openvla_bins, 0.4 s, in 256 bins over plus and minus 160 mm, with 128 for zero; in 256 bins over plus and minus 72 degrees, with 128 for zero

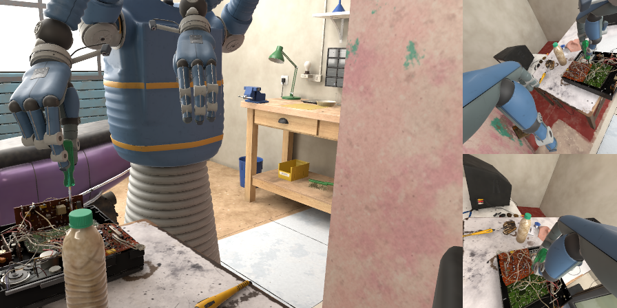R -359 7 839, 16 97 19, -2 20 -98, 6, tips 26 53 197, 30 99 199, 11 71 102, -18 61 94. L -117 -121 1050, -3 97 25, -19 -25 95, 154, tips 26 17 196, 37 -167 198, 7 -168 200, -22 -169 194. Camera 464, 2 -97 -25

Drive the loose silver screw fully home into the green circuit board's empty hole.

128 129 126 129 73 113 1 128 128 128 128 128 128 128 128 128 128 128 128 128 128 128 128 128 128 255 128 128 128 128 128 128 128 128 128 128 128 128
